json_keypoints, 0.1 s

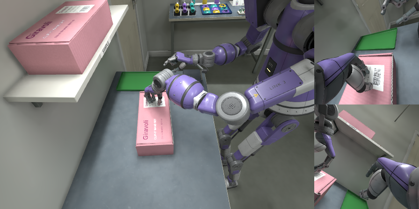R 432 -259 984, 78 -8 -61, 61 -6 79, 29, tips 15 16 125, 15 78 125, 7 43 74, -10 40 66. L 522 -73 912, -5 7 -100, -60 80 9, 28, tips 15 -26 124, 21 -69 126, 4 -69 126, -12 -68 122. Base. Camera 523 555 1552, 0 -69 -73, -100 7 -6
{"right": {"points": [337.8, -249.6, 1057.9, 416.9, -257.9, 964.7, 447.0, -261.0, 1003.6], "thumb": [14.8, 16.2, 124.7], "index": [15.4, 77.9, 125.5], "middle": [6.6, 43.3, 73.7], "ring": [-9.9, 40.4, 65.9]}, "left": {"points": [529.0, -81.6, 1031.8, 508.1, -54.3, 914.4, 536.8, -92.6, 910.2], "thumb": [14.7, -25.6, 124.3], "index": [21.1, -68.8, 125.8], "middle": [3.9, -68.6, 125.6], "ring": [-12.2, -68.3, 121.5]}, "base": [0.0, 0.0, 0.000]}

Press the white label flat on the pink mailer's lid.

{"right": {"points": [337.4, -249.2, 1057.7, 416.4, -257.5, 964.4, 446.7, -260.6, 1003.5], "thumb": [15.0, 15.9, 124.7], "index": [15.4, 78.0, 125.5], "middle": [6.6, 43.3, 73.8], "ring": [-9.9, 39.8, 65.7]}, "left": {"points": [527.7, -81.2, 1019.8, 507.4, -54.1, 902.3, 535.7, -92.0, 898.2], "thumb": [14.9, -25.6, 124.3], "index": [21.1, -68.1, 125.7], "middle": [3.8, -68.0, 125.6]}, "base": [-0.1, 0.1, 0.000]}
